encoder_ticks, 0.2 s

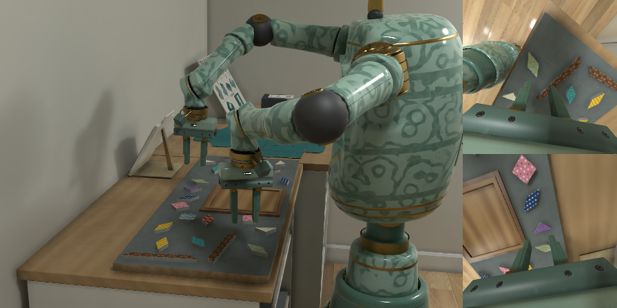R joints 108 11 -125 81 126 -70 -4, 520 -70 110, 3 -1 -100, 100 -8 3, 35. L joints 82 72 -98 132 100 -92 18, 334 293 95, 0 -1 -100, 95 31 0, 35. Torso joints 348. Base. Camera 179 1568 594, 14 -95 -27, -99 -15 1
3276,2175,623,2970,3485,1246,2007,35,2983,2866,939,3550,3185,998,2255,35,348,0,0,2048

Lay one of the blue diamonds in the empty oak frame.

3209,2084,635,2856,3498,1239,2183,35,2938,2895,919,3564,3111,1046,2281,35,348,0,0,2048
